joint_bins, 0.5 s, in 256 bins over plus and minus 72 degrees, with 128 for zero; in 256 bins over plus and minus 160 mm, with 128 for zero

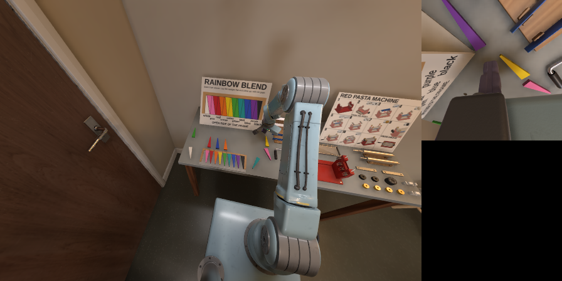R joints -3 52 -3 93 -18 29 36, 651 -12 43, 17 -12 -98, -54 -84 1, 0. Torso joints 525. Camera 12 200 724, 58 13 -80, 22 -98 0

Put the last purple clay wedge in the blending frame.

141 135 145 114 114 132 98 0 128
